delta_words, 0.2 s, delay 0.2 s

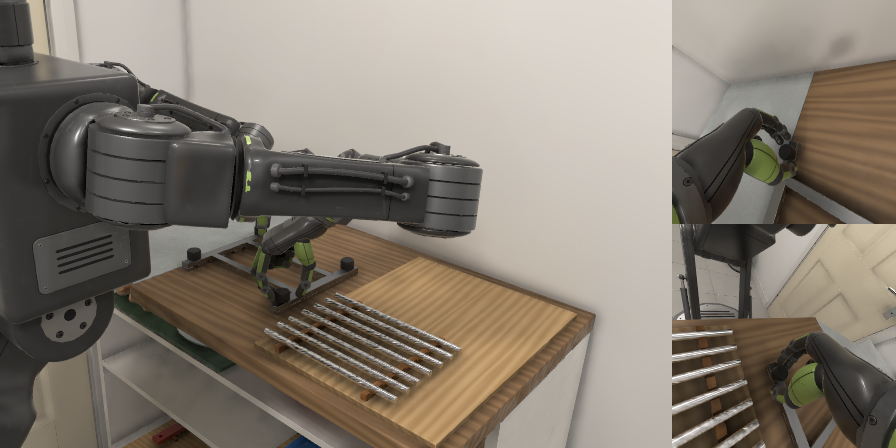R -64 488 929, 0 100 0, -100 0 -2, 33, tips 16 23 124, 23 71 125, 6 70 125, -10 40 66, -21 39 60. L -131 489 1208, 1 100 -1, 8 -1 -100, 33, tips 15 -23 124, 23 -71 126, 6 -71 125, -10 -41 66, -21 -39 59. Base. Camera 524, 1 37 93, 100 -4 0

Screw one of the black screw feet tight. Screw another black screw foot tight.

R left 1 down 1 away 2 ccw 28 open 1t500500500i500501500m500500500r500500500l500500499 L down 2 near 1 ccw 30 tipleft 1 open 1t500500500i500500500m500499500r500500500l499500499 B500500500
